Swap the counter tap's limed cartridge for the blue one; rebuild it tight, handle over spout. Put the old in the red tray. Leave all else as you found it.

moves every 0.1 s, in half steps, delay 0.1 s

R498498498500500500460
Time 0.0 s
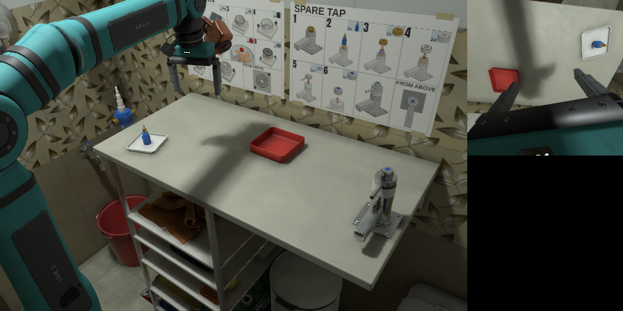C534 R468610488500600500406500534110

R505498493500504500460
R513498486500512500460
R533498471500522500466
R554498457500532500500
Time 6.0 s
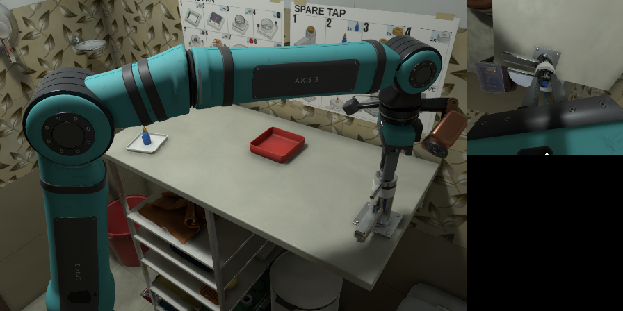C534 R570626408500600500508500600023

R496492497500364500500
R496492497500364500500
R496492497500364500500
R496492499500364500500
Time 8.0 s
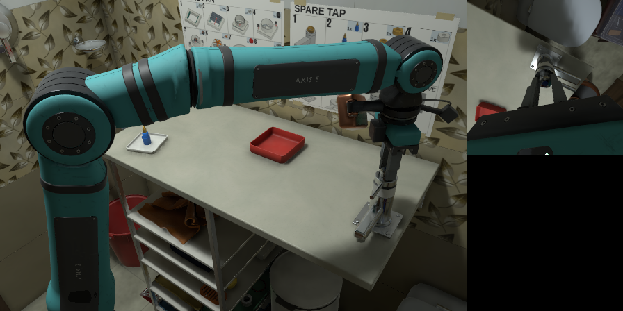C534 R570626408500600500501500400023

R496494499500622500500
R500502500500630500500
R500504500500630500500
R498502500502630500500
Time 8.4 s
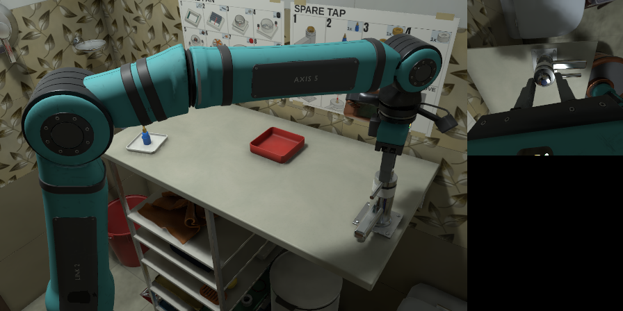C534 R570625408500600500445500417040

R496498499502630500500
R496498499500630500500
R498498498500630500500
R498498500500630500500
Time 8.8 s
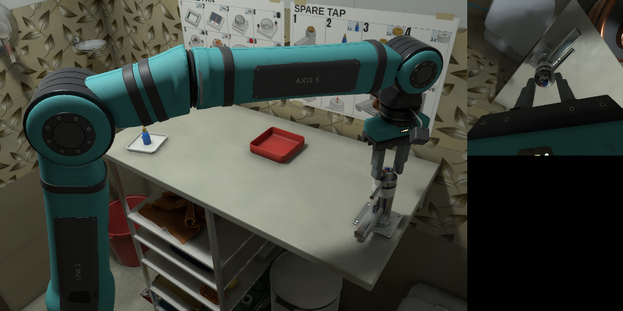C534 R570626408500600500402500480040

R498496500500630498500
R496496499500630500500
R496496499500630500500
R498498498500630500500
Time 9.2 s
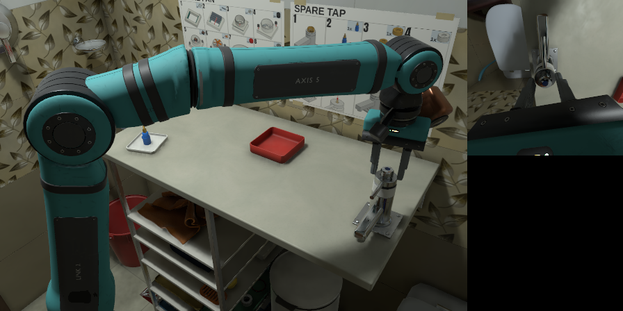C534 R570626408500600500417500555040

R498498498498630500500
R498498498498630500500
R496496499500630500500
R498496500500630500500
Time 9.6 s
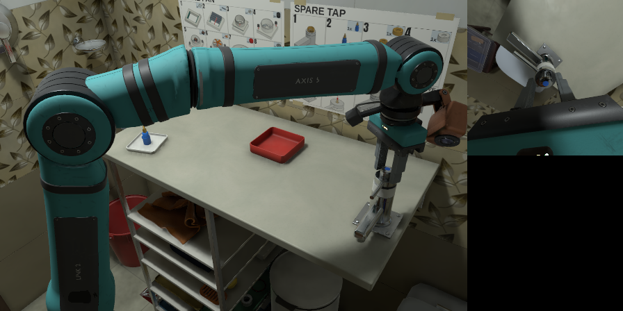C534 R570626408500600500480500598040

R498496500500630500500
R498498500500630500500
R498498500500630500500
R496498499500630500500
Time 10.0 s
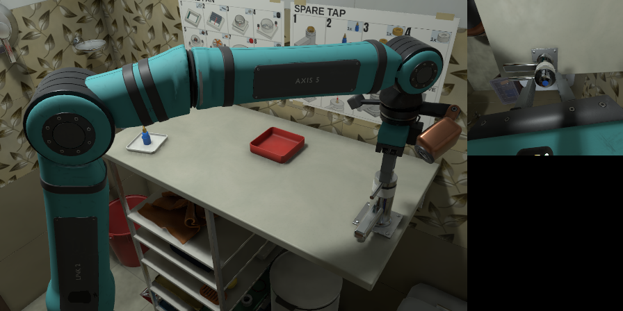C534 R570626408500600500555500583040

R496496497500630502500
R496496497500630502500
R498496498500630500500
R498498500500630500500
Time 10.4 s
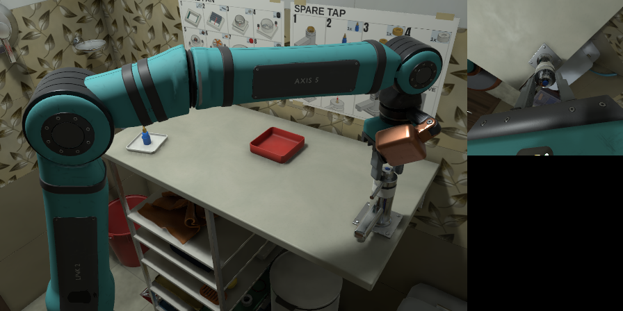C534 R570626408500600500598500520040

R498498500500630500500
R498498500500624502500
R498496500500588500500
hold
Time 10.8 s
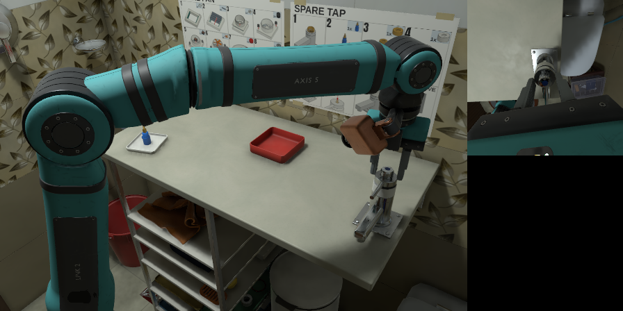C534 R570626408500600500584500445040

hold
R496498497
hold
R498498498500500500460
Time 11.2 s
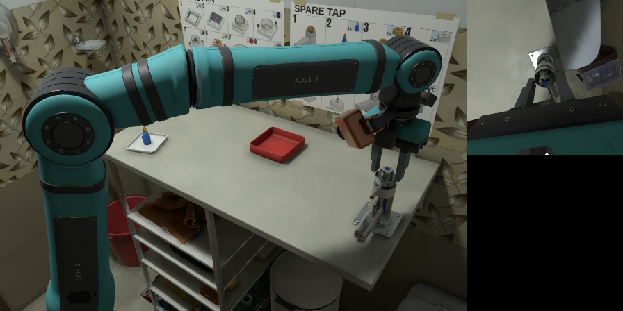C534 R570626408500600500571500430040

hold
R498496500
hold
R498496500500476500500
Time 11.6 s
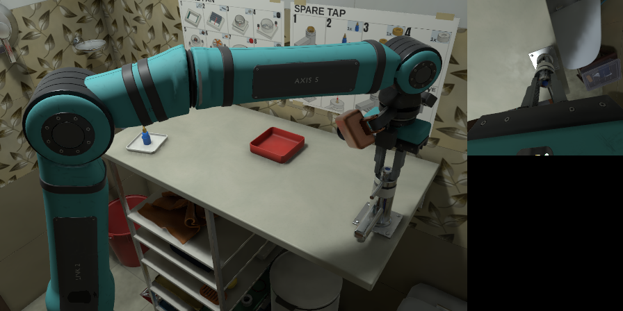C534 R570626408500600500571500430023

R498494500500434500500
R498494500500396500500
R498492500500376500500
R498492500500370500500
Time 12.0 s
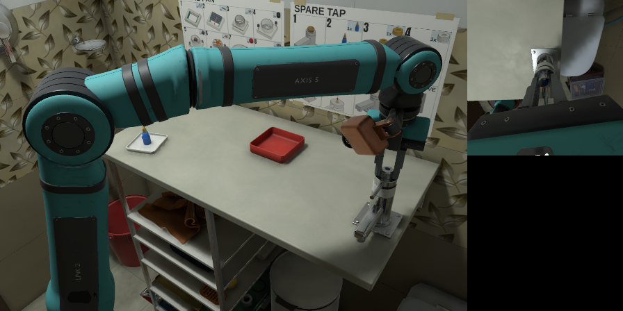C534 R570626408500600500593500463023

R498490500500370500500
R496490499500370500500
R496490499500370500500
R496490499500368500500
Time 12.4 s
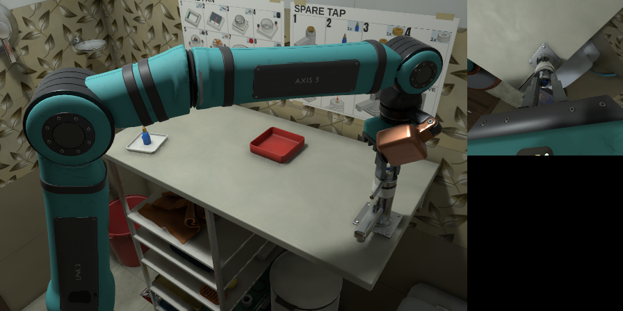C534 R570626408500600500592500539023

R496490499500368500500
R496490499500370500500
R496490499500370500500
R496490497500370500500
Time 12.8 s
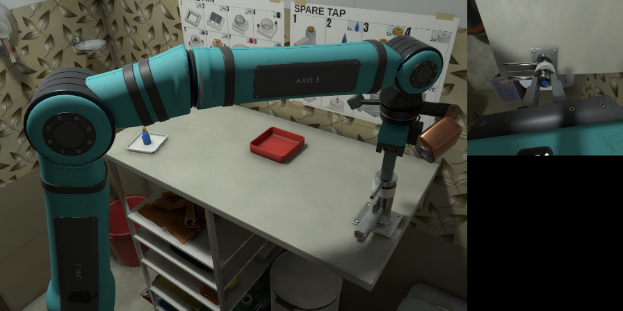C534 R570626408500600500537500593023

R496490497500370500500
R496490497500370500500
R496490497500370500500
R496490497500370500500
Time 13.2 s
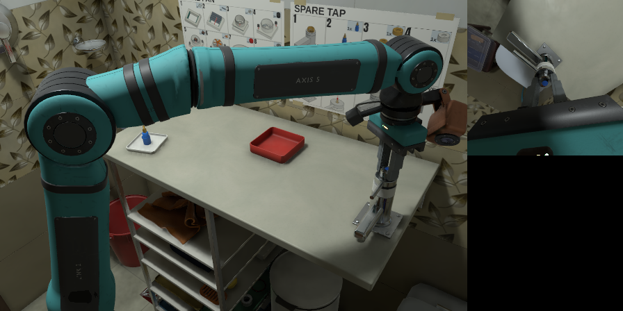C534 R570626408500600500460500592023

R496490497500370500500
R496490497500370500500
R496490497500370500500
R496490497500370500500
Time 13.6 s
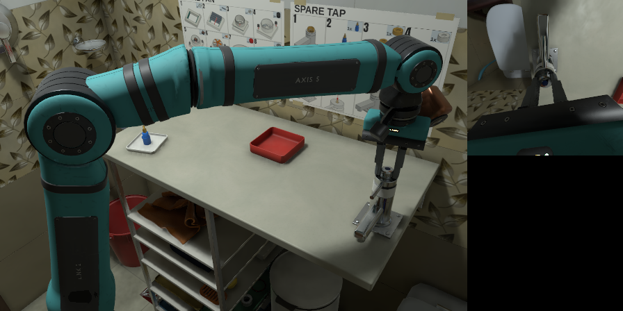C534 R570626408500600500407500537023

R496490497500370500500
R496490497500368500500
R496490497500368500500
R496490497500370500500
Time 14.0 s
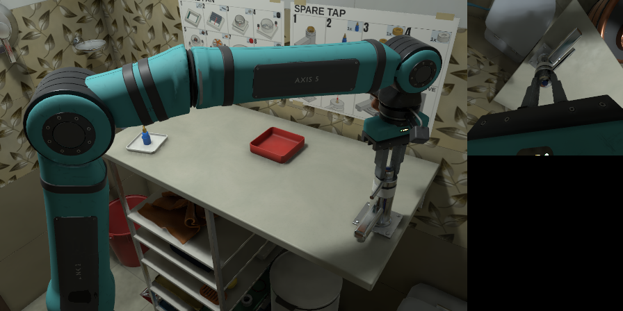C534 R570626408500600500408500460023

R499490496500370500500
R498490498500370500500
R498490498500370500500
R498490498500394500500
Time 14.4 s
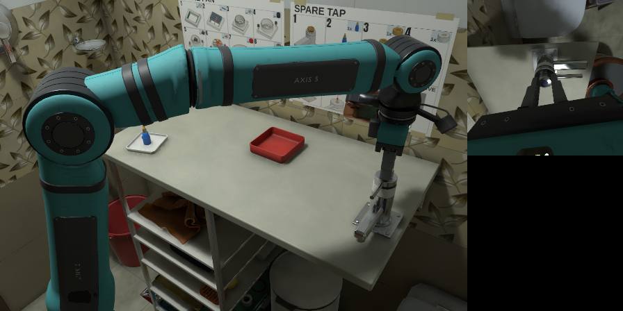C534 R570626408500600500463500407023

R498490498500434500500
hold
hold
hold
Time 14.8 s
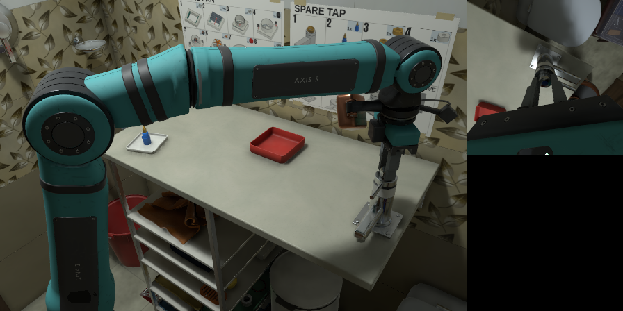C534 R570626408500600500501500400023

hold
R498490498500546500517
R498492498500588500500
R498496498500624500500
R498502500500630500500
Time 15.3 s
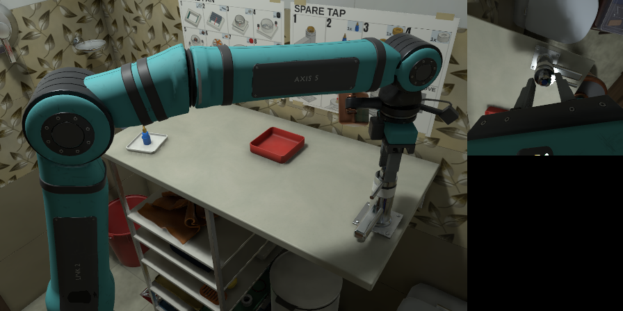C534 R570625408500600500480500402040

R498502500502630500500
R496500499502630500500
R498500498500630500500
R498498500500630500500
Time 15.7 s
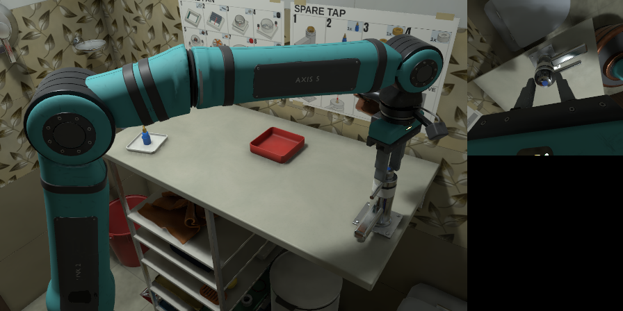C534 R570625408500600500417500444040

R498498500500630500500
R496498499500630498500
R496496497500630498500
R496496497498630500500
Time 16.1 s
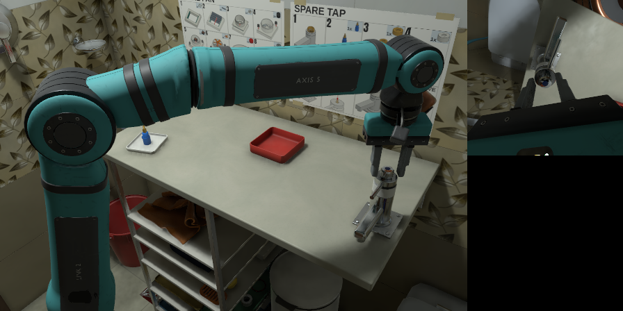C534 R570626408499600500402499520040

R498496500500630500500
R498498500500630500500
R498498500500630500500
R496496497500630500500
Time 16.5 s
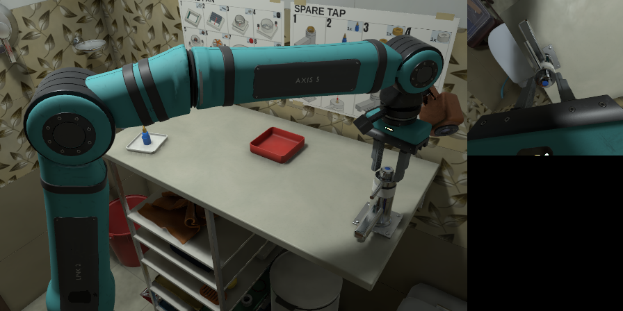C534 R570626408500600500444499583040

R498496500500630500500
R498496500498630500500
R498498500498630500500
R498498500500630500500
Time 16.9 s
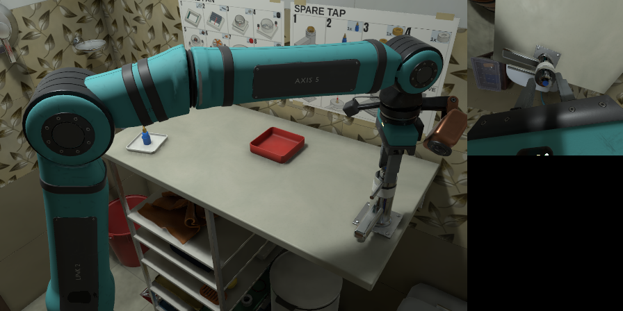C534 R570626408500600501519499598040

R496498497500630500500
R496496497500630500500
R496496497500630502500
R498496500500630500500
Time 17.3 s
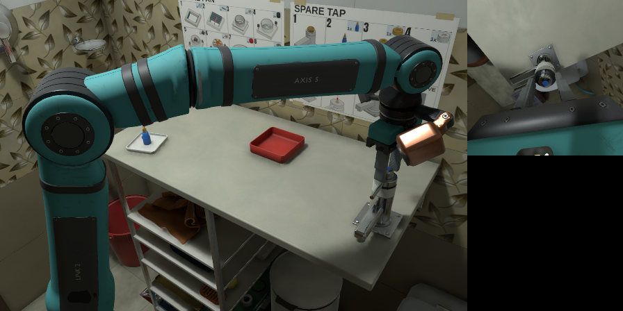C534 R570626408500600500583500556040

R498498500500630500500
R498498500500630500500
R498498500500630500500
R498496500500624500500
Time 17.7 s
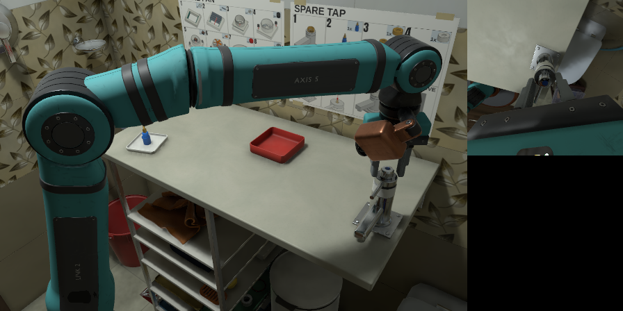C534 R570626408500600500598500481040

R498496500500588500500
hold
R496498497
hold
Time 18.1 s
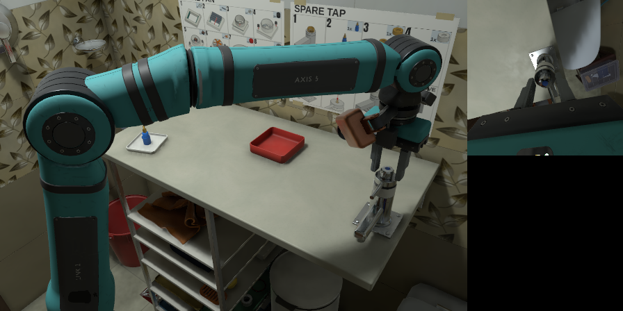C534 R570626408500600500571500430040

hold
R498496500502500500460
hold
hold
